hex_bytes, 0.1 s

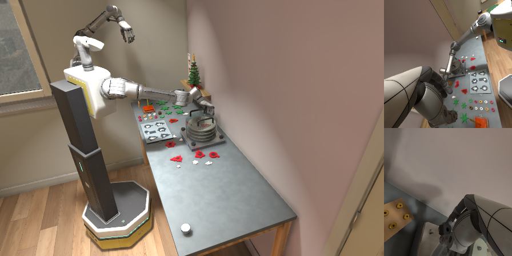R 104 947 1689, -2 93 -38, 100 0 -4, 12, tips 15 31 134, 16 70 135, 7 49 67, -11 47 60. L -532 407 2031, 1 100 0, -79 0 61, 38, tips 14 -24 134, 25 -78 136, 7 -78 136, -11 -78 131. Base. Camera 1845, -2 52 85, 100 3 0

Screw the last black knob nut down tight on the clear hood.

806800813800800800FFF800800800800800800800800800800800800800800800800800800A23800800800800800800800800800800800800800800800
